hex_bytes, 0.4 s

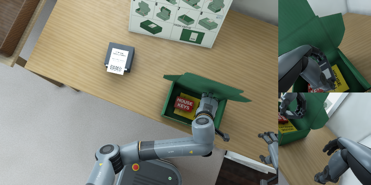R 503 990 -65, 1 99 14, 5 -14 99, 70, tips 17 4 123, 28 90 124, 6 90 125, -16 90 121. L 290 1008 87, 11 99 -5, -34 0 -94, 73, tips 16 -3 124, 28 -92 125, 6 -93 125, -17 -91 121. Base. Camera 1888, 0 99 16, 100 0 0

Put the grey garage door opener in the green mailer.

8008008008008008004528008008008008008008008008008008008007D48169AC8028017F265380080080080080080080080080080380C7FE800800800
